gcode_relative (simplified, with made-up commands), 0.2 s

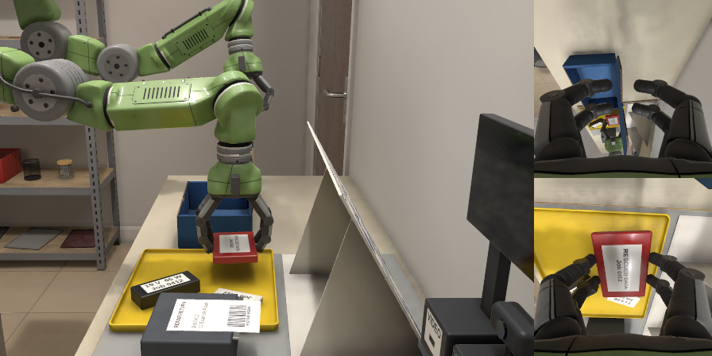R 559 -249 73, 0 0 -100, 100 6 0, 71, tips 18 -44 146, 18 43 146, -18 43 146, -18 -44 146. L 585 152 228, 13 -26 -96, 99 0 13, 26, tips 19 21 130, 18 -21 131, -18 -21 130, -18 21 131. Base. Camera 582 -1134 456, 4 96 -29, 100 -3 1

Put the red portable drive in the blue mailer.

T1 G91 G1 X-15.7 Y2.6 Z14.7 A0.0 B0.1 C6.0 S55.9
T2 G91 G1 X0.3 Y-0.2 Z-0.1
